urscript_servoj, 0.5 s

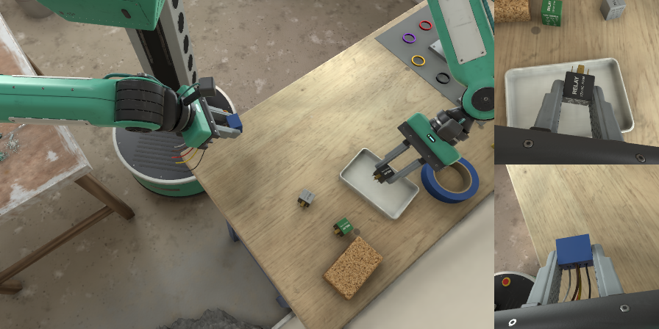R joints 85 -12 -90 83 -73 51 -32, 370 353 953, -35 60 -72, 87 50 0, 31. L joints 61 104 -81 82 146 -67 86, 409 691 912, 42 -55 -72, -80 -60 -1, 27. Torso joints 576. Camera 709 441 1526, -41 -6 -91, -15 99 0
servoj([1.4918, -0.2144, -1.5762, 1.4532, -1.2733, 0.8879, -0.5574]) # right
rq_move(182) # right
servoj([1.0599, 1.8182, -1.4114, 1.4267, 2.5565, -1.1735, 1.5070]) # left
rq_move(193) # left
set_torso([0.576])

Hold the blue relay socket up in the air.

rq_move(252) # right
servoj([1.0444, 1.7827, -1.4581, 1.3913, 2.5788, -1.1484, 1.4500]) # left
rq_move(254) # left
